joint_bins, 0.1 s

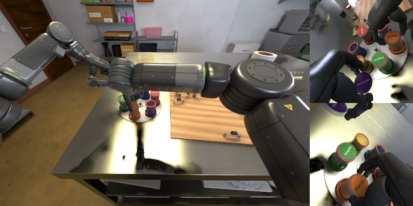R joints 116 1 -94 83 -110 83 -96, 547 104 86, 0 0 -100, 100 -1 0, 46, tips 16 16 124, 24 77 125, 5 77 125, -10 43 56, -22 42 51. L joints 108 34 -73 49 112 -91 -54, 633 238 149, -1 1 -100, -26 96 1, 45, tips 15 -15 124, 24 -75 125, 6 -76 125, -10 -43 56, -22 -42 51. Torso joints 176. Base. Head 0 30. Camera 173 2 416, 76 0 -65, 0 -100 0

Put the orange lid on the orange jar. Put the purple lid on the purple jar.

128 128 128 128 128 128 128 127 128 122 129 128 132 128 128 131 128 128 128 128 128 128 128 128 128 128 128 128 128 128 82 128 128 128 128 128 128 128 128 128 128 128 128 128 128 128 128 128 128 128 128 128
